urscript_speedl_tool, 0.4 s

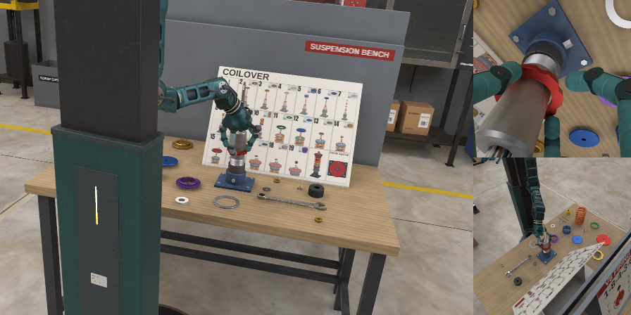R 46 545 1432, 6 97 22, -96 11 -24, 59, tips 0 -42 153, 21 12 148, -41 24 153. Base. Camera 692, 3 37 93, 100 -9 0

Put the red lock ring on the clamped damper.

speedl(in_tool([0.018, 0.010, 0.082, 0.00, 0.00, 0.00]), a=5)
rq_move(179)
set_thumb([0.000, 0.000, 0.000])
set_index([0.000, 0.000, 0.000])
set_middle([0.000, 0.000, 0.000])
set_base([0.000, 0.000, 0.000])
